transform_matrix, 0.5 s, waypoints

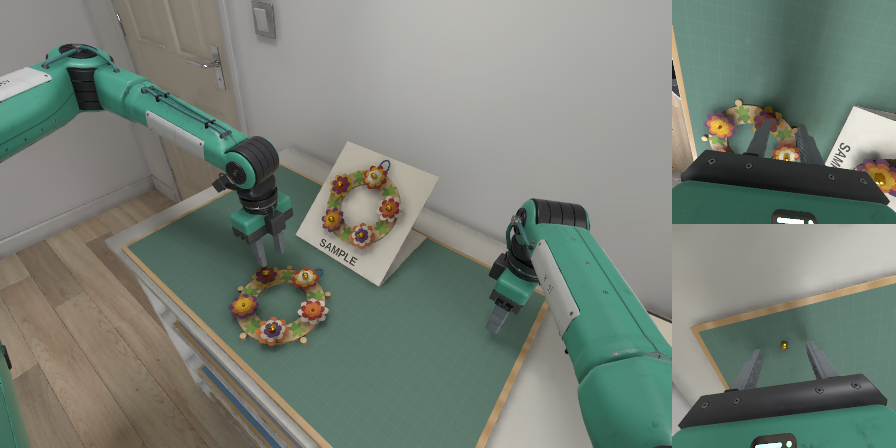R 743 -263 48, 0 0 -100, -100 -4 0, 64. L 522 134 65, 0 -6 -100, 99 11 -1, 38. Base. Camera 266 -315 574, 53 54 -65, 72 -70 1
right matrix: 0.037 -0.999 0.000 0.743 -0.999 -0.037 0.001 -0.263 -0.001 0.000 -1.000 0.048; gripper: 0.064
left matrix: -0.110 0.994 -0.002 0.522 0.992 0.110 -0.063 0.134 -0.062 -0.009 -0.998 0.065; gripper: 0.038
base: 0.000 0.000 0.000

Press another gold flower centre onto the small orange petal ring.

right matrix: 0.036 -0.999 -0.001 0.744 -0.999 -0.036 -0.002 -0.263 0.002 0.001 -1.000 0.049
left matrix: -0.127 0.992 0.017 0.641 0.980 0.128 -0.150 0.185 -0.151 -0.002 -0.989 0.065
